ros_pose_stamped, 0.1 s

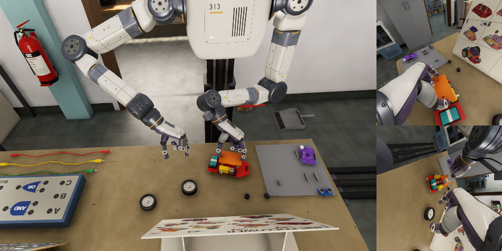R 400 -200 107, 48 4 -88, -16 99 -5, 39, tips 15 10 124, 15 84 126, 6 44 74, -10 40 66, -21 39 59. L 393 1 78, 42 -11 -90, -27 -96 -1, 46, tips 15 -6 124, 15 -90 125, 6 -44 72, -9 -40 64, -21 -39 58. Base. Camera 932 -108 771, -72 -5 -70, -1 100 -7
right_pose: {position: {x: 0.4002, y: -0.2001, z: 0.1071}, orientation: {x: -0.084, y: 0.965, z: -0.002, w: 0.247}}
right_gripper: {position: 0.0388}
right_thumb: {thumb_x: 0.0146, thumb_y: 0.0100, thumb_z: 0.1242}
right_index: {index_x: 0.0147, index_y: 0.0839, index_z: 0.1257}
right_middle: {middle_x: 0.0061, middle_y: 0.0437, middle_z: 0.0741}
right_ring: {ring_x: -0.0099, ring_y: 0.0402, ring_z: 0.0662}
right_little: {little_x: -0.0211, little_y: 0.0390, little_z: 0.0593}
left_pose: {position: {x: 0.3935, y: 0.0011, z: 0.0782}, orientation: {x: 0.965, y: -0.132, z: 0.224, w: 0.028}}
left_gripper: {position: 0.0459}
left_thumb: {thumb_x: 0.0149, thumb_y: -0.0057, thumb_z: 0.1242}
left_index: {index_x: 0.0146, index_y: -0.0896, index_z: 0.1249}
left_middle: {middle_x: 0.0062, middle_y: -0.0436, middle_z: 0.0721}
left_ring: {ring_x: -0.0095, ring_y: -0.0402, ring_z: 0.0638}
left_little: {little_x: -0.0213, little_y: -0.0391, little_z: 0.0578}
base: {forward: 0.0000, left: 0.0000, turn_left: 0.000}

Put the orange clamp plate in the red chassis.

right_pose: {position: {x: 0.4002, y: -0.2002, z: 0.1071}, orientation: {x: -0.084, y: 0.965, z: -0.003, w: 0.247}}
right_gripper: {position: 0.0389}
right_thumb: {thumb_x: 0.0146, thumb_y: 0.0101, thumb_z: 0.1242}
right_index: {index_x: 0.0147, index_y: 0.0845, index_z: 0.1257}
right_middle: {middle_x: 0.0061, middle_y: 0.0438, middle_z: 0.0746}
right_ring: {ring_x: -0.0100, ring_y: 0.0404, ring_z: 0.0656}
right_little: {little_x: -0.0216, little_y: 0.0389, little_z: 0.0587}
left_pose: {position: {x: 0.3935, y: 0.0011, z: 0.0772}, orientation: {x: 0.965, y: -0.132, z: 0.224, w: 0.028}}
left_gripper: {position: 0.0425}
left_thumb: {thumb_x: 0.0150, thumb_y: -0.0080, thumb_z: 0.1243}
left_index: {index_x: 0.0156, index_y: -0.0876, index_z: 0.1249}
left_middle: {middle_x: 0.0062, middle_y: -0.0436, middle_z: 0.0723}
left_ring: {ring_x: -0.0095, ring_y: -0.0403, ring_z: 0.0640}
left_little: {little_x: -0.0213, little_y: -0.0391, little_z: 0.0588}
base: {forward: 0.0000, left: 0.0001, turn_left: 0.000}
